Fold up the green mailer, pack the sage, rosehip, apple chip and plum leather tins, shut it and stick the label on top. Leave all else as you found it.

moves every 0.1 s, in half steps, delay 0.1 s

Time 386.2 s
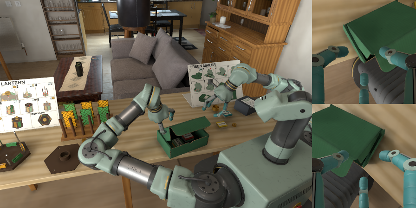C534 R577649464455589503584541535063t500461647i534520647m465520647e670619461 L514650434527589536580459543063t500540647i535480647m466481647e456627365

hold
R502498499500500500500 L502496499500498500500
hold
hold
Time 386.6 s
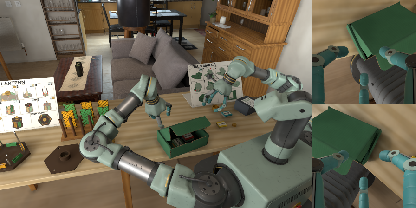C534 R577646466458591500586539531063t500461647i534520647m465520647e668616461 L512646435526591532579460548063t500540647i535480647m466481647e457623367

R489496495498504497500t500497500i503501500m498502500 L477510539492490486500t500501500m499499500
R480496493496506491500 L455520580484478472500t500502500i501499500
R470494492493508488500t500495500i505502500m496503500 L436530612476470461500
R466496495492508486500i503502500m498501500 L433532621475468459500i502499500m499499500
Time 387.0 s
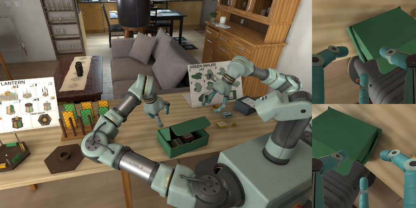C534 R576646465460592500587538530066t500459647i536520647m464521647e665615462 L509647440531590530573457553064t500540647i535480647m465480647e458625369

R468494494492508486500t500495500i505503500m495502500 L445536622476468461500t500501500m499499500
R470494492493508488500i503502500m497502500 L467536621480470463500
R471492491493508488500t500495499i505503500m495503500 L513540612487478475500
R470494492493508488500i503502500 L557542602493488488500
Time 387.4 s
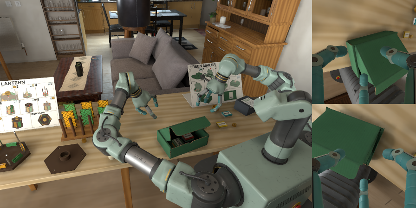C534 R570645465468595497592532524076t500454647i540523647m460523647e656611463 L500653461547585524550452572067t500542647i536479647m464479647e465628382

R470494492493506488500t500495500i505503500m495503500 L592542591
R470494492495506486500i503502500 L605540586
R470494492495508486500t500495500i505503500m495503500 L607540582
R470494492492508486500 L603548576
